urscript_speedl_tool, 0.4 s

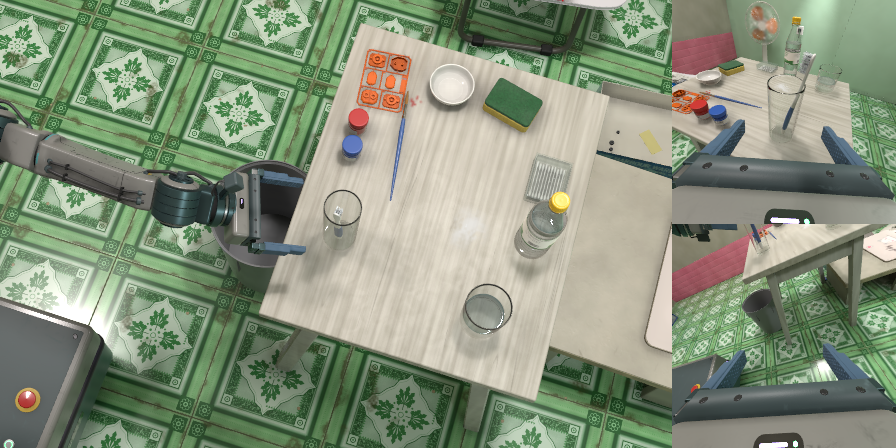R -63 1655 68, 19 55 81, 90 24 -37, 110. L -6 1555 572, 91 41 4, 4 0 -100, 110. Camera 2194, 4 94 34, 100 -4 0

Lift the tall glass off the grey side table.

speedl(in_tool([0.000, 0.000, 0.000, 0.00, 0.00, 0.00]), a=5) # right
rq_move(0) # right
speedl(in_tool([-0.011, -0.002, 0.070, 0.00, 0.00, 0.00]), a=5) # left
rq_move(0) # left
